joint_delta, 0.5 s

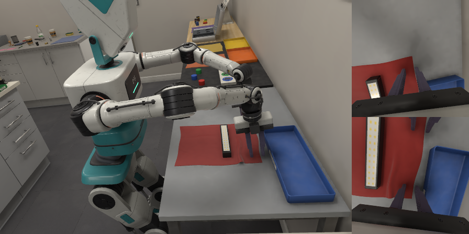R joints 103 16 -122 68 109 -66 -42, 593 -124 16, 11 -1 -99, 99 -4 11, 31. L joints 93 9 -103 58 -86 76 -43, 603 66 17, 11 0 -99, 99 -3 11, 32. Torso joints 334. Base. Camera 423 -885 672, -13 85 -51, 99 6 -15

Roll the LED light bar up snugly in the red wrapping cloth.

R465467524395548424428490 L482451516375546560419489 B500500500
